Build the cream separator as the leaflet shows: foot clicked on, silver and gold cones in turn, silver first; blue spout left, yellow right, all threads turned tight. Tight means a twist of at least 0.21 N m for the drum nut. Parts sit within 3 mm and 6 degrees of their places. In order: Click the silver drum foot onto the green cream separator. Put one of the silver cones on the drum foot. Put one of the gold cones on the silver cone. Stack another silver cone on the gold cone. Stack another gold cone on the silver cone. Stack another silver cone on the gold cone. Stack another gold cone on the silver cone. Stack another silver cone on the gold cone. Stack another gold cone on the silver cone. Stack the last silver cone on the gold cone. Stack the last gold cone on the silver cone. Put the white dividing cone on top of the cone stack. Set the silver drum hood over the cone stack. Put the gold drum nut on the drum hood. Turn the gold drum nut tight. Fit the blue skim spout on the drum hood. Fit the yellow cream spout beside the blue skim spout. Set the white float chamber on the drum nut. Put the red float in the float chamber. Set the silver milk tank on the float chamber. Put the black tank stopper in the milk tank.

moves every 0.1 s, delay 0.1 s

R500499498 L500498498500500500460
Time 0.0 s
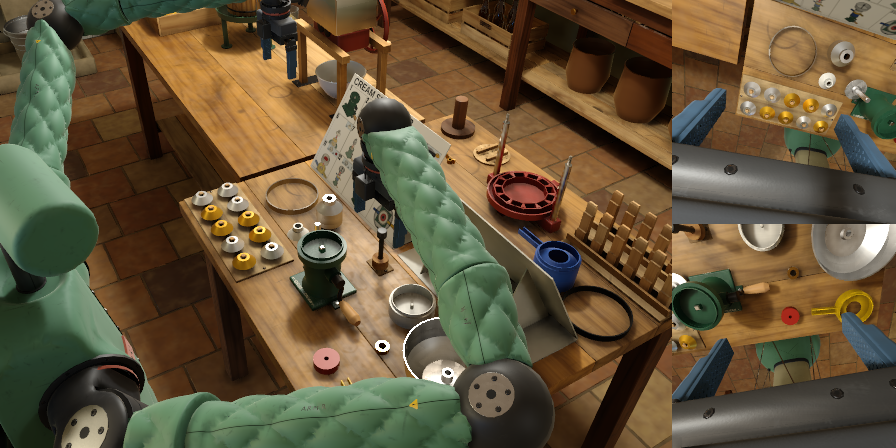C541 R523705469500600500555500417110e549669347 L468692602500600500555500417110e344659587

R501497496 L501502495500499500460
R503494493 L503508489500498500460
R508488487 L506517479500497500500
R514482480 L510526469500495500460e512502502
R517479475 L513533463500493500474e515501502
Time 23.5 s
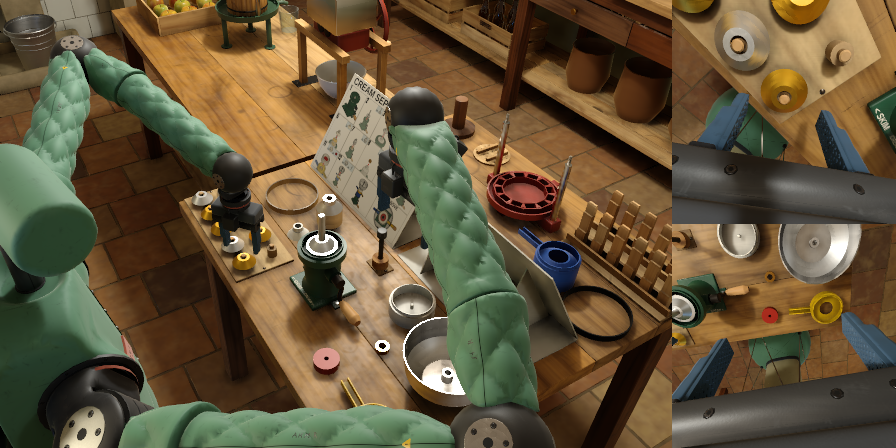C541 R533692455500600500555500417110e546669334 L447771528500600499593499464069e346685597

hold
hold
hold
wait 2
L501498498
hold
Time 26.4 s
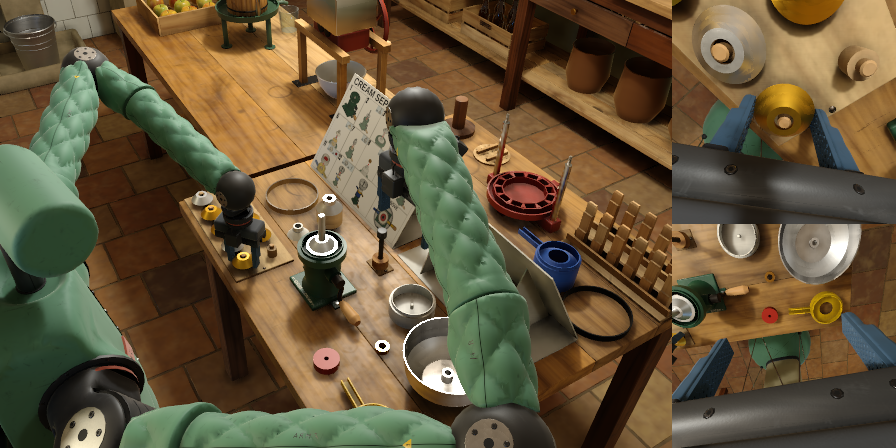C541 R533692455500600500555500417110e546669334 L447782527499600500593501464056e350693599

L503454498e497481496
L510448496500502500500e505476495
L518449493500503500500e517475494
L526453490500503500500e527473494
L531454489500503500500e534472492
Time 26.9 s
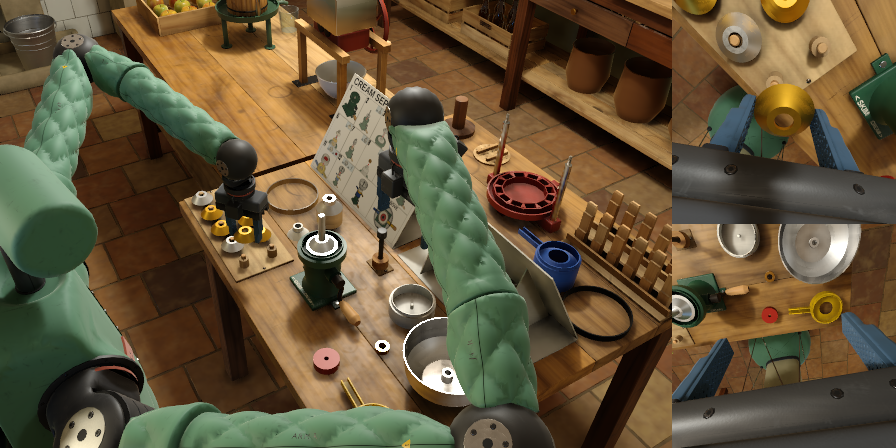C541 R533692455500600500555500417110e546669334 L451759526500600500593500462056e350682597

L534457487500504500500e537473491
L536460487500505500500e539476490
L539463486500505500500e542478489
L541465485500505500500e544479487
L543469485500506500500e545482486
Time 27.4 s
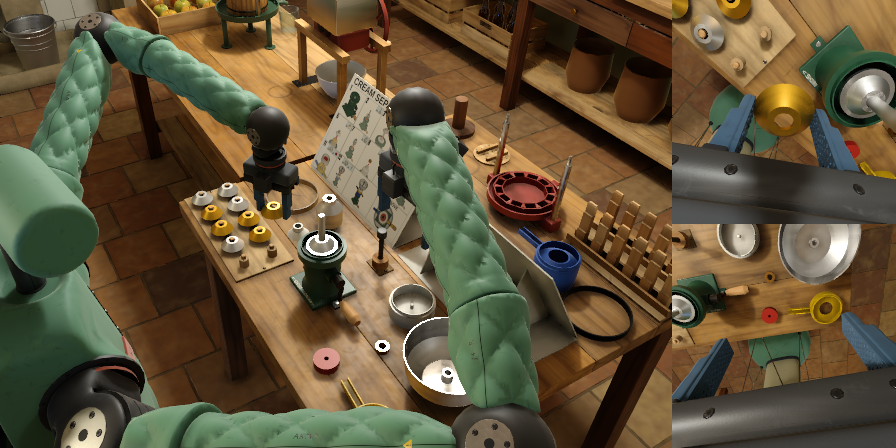C541 R533692455500600500555500417110e546669334 L471736520499600500589501455056e368667591

L544474485500506499500e546485485
L540485486500505499500e543491487
L533496488500504499500
L520506493
L508511497500501499500
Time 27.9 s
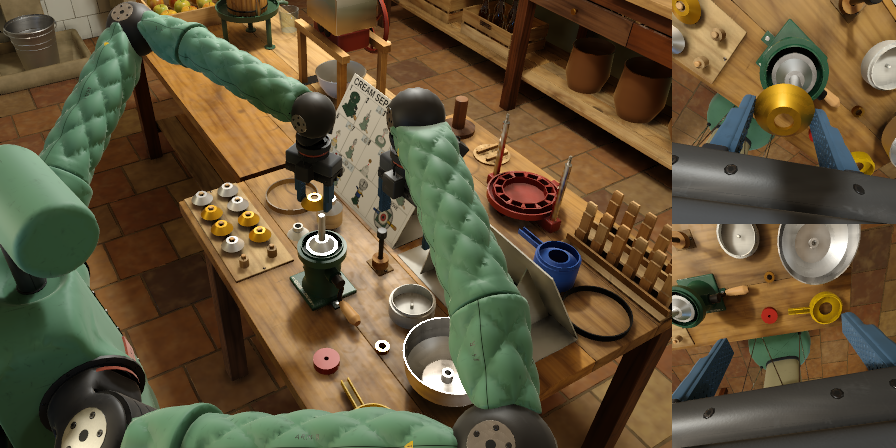C541 R533692455500600500555500417110e546669334 L493726512499600500584501446056e390659584

L501508499
hold
hold
hold
hold
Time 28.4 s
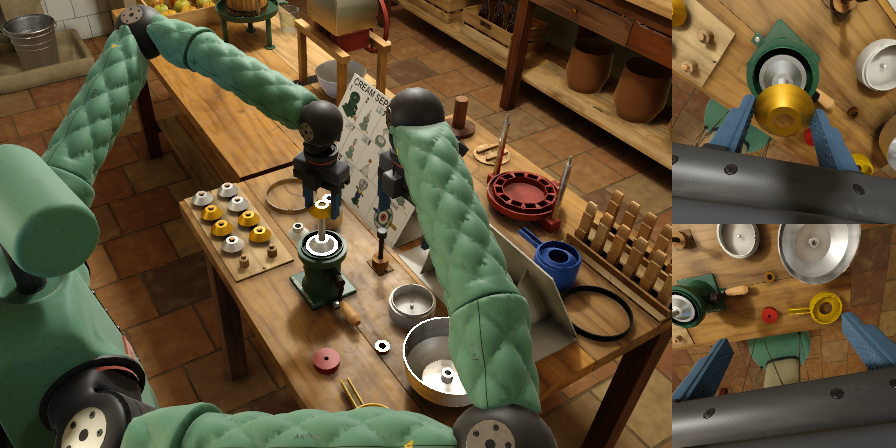C541 R533692455500600500555500417110e546669334 L495730511500600500584500446056e393661584

hold
L498499501
L498499502
L498499501
hold
hold
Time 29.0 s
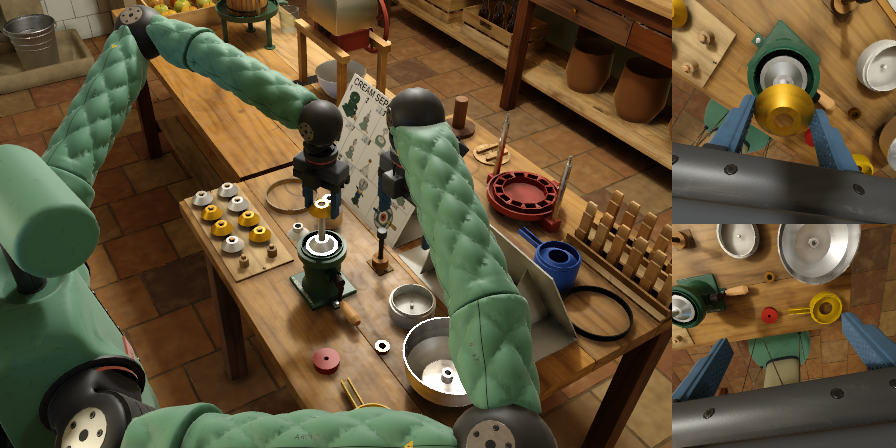C541 R533692455500600500555500417110e546669334 L495730512500600500584500446056e392661584

hold
L499504499
L498510499
L498516500
L499520500e507509502
L499526500e510511501
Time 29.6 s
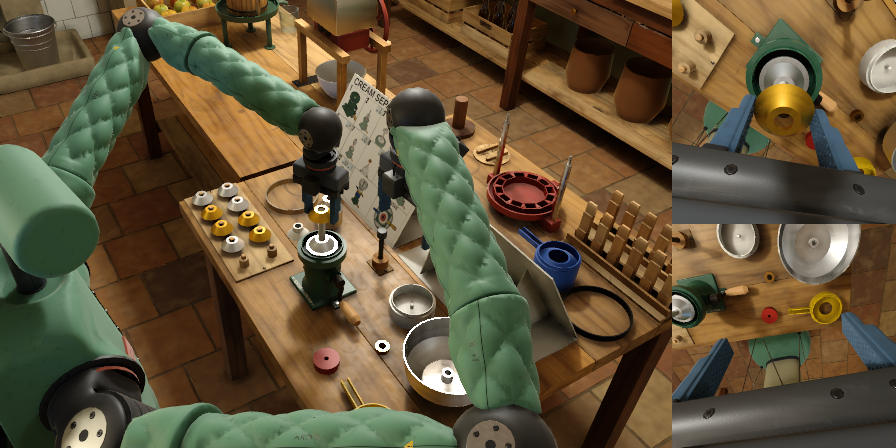C541 R533692455500600500555500417110e546669334 L495734512500600500584500446056e393663585

L498529500e510515503
L498530500e510517504
L499527500500500500500e511515503
L499519500
L499510500
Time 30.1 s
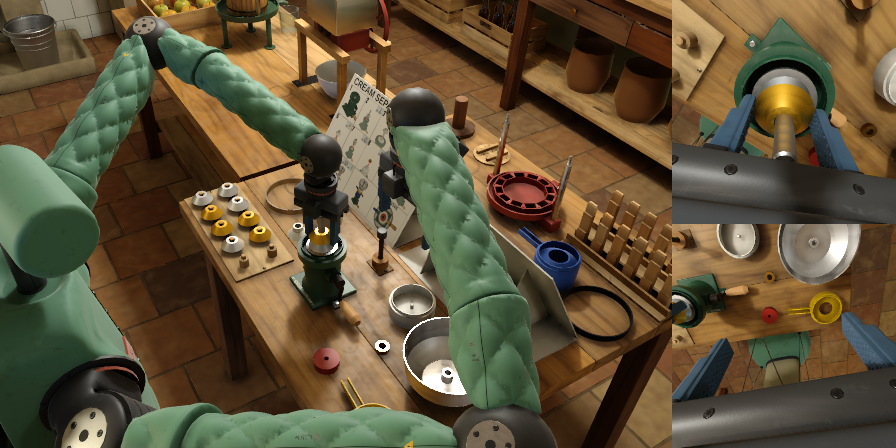C541 R533692455500600500555500417110e546669334 L495750512500600500584500446056e397669586

hold
hold
L499499500
hold
L499499500500500500510
hold
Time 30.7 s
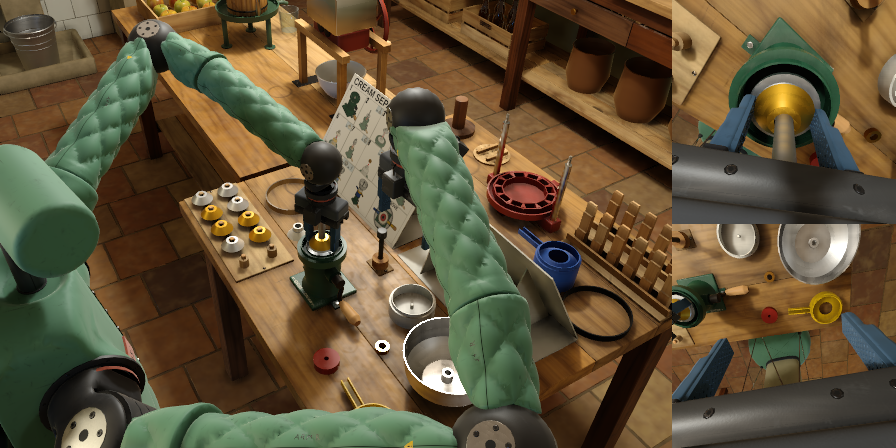C541 R533692455500600500555500417110e546669334 L495753512500600500584500446056e397670586

hold
hold
L499497500
L499490500
L499482500
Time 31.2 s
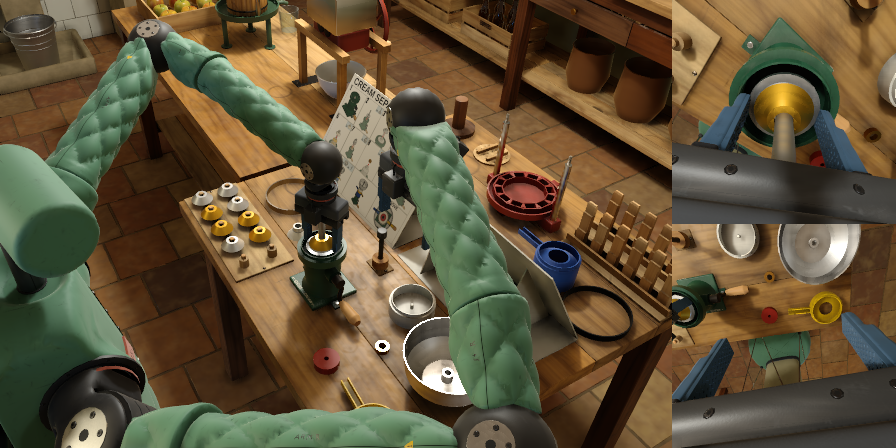C541 R533692455500600500555500417110e546669334 L495753512500600500584500446066e397670586

L499477501500499500500
L500476506500498500500e496493498
L498485521500496500500e488499503
L495496537500495500500e479508510
L489506546500495500500e473515514
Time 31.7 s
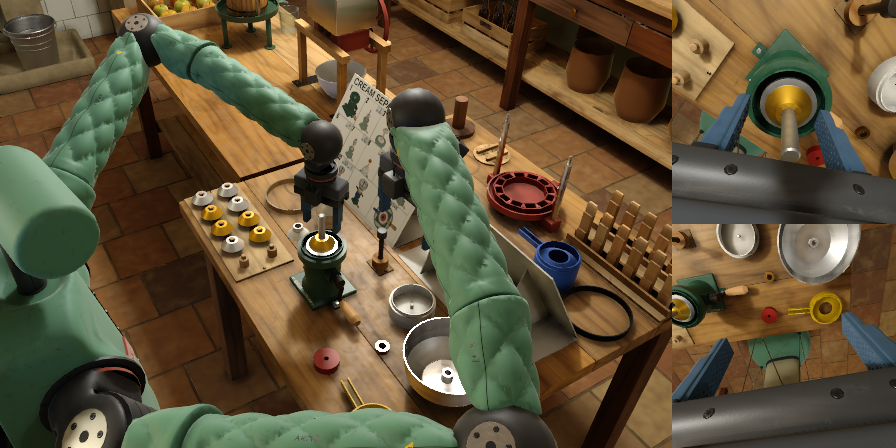C541 R533692455500600500555500417110e546669334 L495744518499600500586501449066e392667586

L483511549500495500500e468518515
L476515547500495500500e464521515
L470518542500495500500e461522514
L463521536501496500500e459521512
L458521527501497500503e458522510
